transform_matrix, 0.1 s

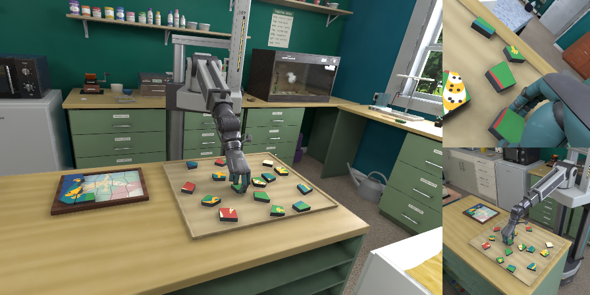R 629 217 23, 0 0 -100, 91 42 0, 38, tips 15 17 122, 24 70 123, 7 72 123, -8 30 73, -16 31 64. Base. Camera 1405 136 490, -92 0 -38, -4 100 9
matrix: -0.424 0.906 -0.003 0.629 0.906 0.424 0.001 0.217 0.002 -0.002 -1.000 0.023; gripper: 0.038; thumb: 0.015 0.017 0.122; index: 0.024 0.070 0.123; middle: 0.007 0.072 0.123; ring: -0.008 0.030 0.073; little: -0.016 0.031 0.064
base: 0.000 0.000 0.000

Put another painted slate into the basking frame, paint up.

matrix: -0.424 0.906 -0.003 0.629 0.906 0.424 0.001 0.217 0.002 -0.002 -1.000 0.035; gripper: 0.024; thumb: 0.016 0.029 0.120; index: 0.023 0.062 0.122; middle: 0.006 0.066 0.122; ring: -0.008 0.029 0.069; little: -0.015 0.030 0.060
